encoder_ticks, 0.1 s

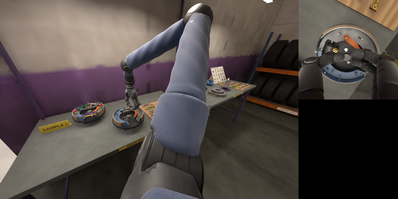R joints 16 131 -39 118 -55 27 -48, 387 -755 133, 0 0 -100, -90 43 0, 17, tips 0 -21 159, 15 19 160, -15 19 160. Torso joints 599. Base. Head -76 27. Camera 74 -98 577, 22 -86 -46, -97 -24 0
2232,3544,1605,3393,1418,2350,1500,17,0,-21,159,15,19,160,-15,19,160,599,0,0,2048,1185,2353

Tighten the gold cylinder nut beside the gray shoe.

2224,3516,1635,3367,1384,2342,1703,17,0,-20,158,15,19,160,-15,19,160,600,0,0,2048,1185,2353
